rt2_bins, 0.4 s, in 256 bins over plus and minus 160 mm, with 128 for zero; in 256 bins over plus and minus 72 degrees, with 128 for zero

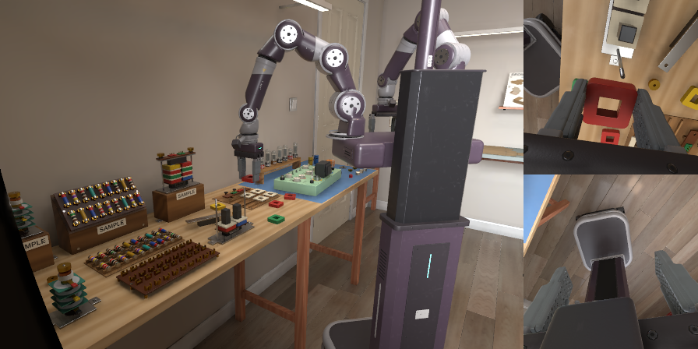R 335 -101 303, 0 0 -100, 0 -100 0, 94. L 97 522 192, 1 0 -100, 70 71 0, 51. Base. Camera -1019 647 498, 96 -15 -26, -15 -99 0

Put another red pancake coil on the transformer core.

0 128 128 128 128 128 128 0 104 164 112 128 128 127 144 128 128 128
